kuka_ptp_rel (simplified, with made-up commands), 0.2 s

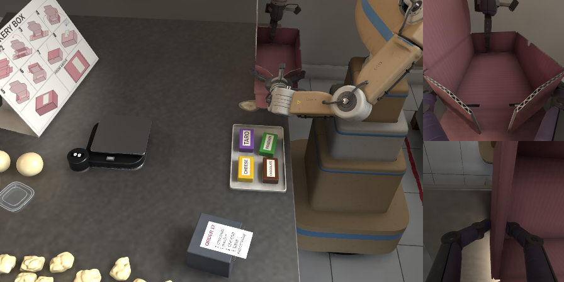R joints 85 26 -104 101 -69 -13 75, 382 -181 29, 9 7 -99, 2 100 7, 3, tips 0 -9 143, 0 10 143. L joints 35 26 -54 66 -52 32 102, 366 27 34, -1 -97 -22, -100 2 0, 126, tips 0 90 136, 0 -89 136. Torso joints 495. Base. Camera 538 1418 1114, 3 -69 -72, -100 -5 2

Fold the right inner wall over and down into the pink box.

R: PTP_REL {A1 -0.82, A2 -0.18, A3 -0.31, A4 -0.90, A5 0.71, A6 -0.52, A7 -0.81}
R: GRIP(0.0)
L: PTP_REL {A1 0.04, A2 -0.03, A3 -0.03, A4 -0.08, A5 -0.01, A6 0.04, A7 -0.01}
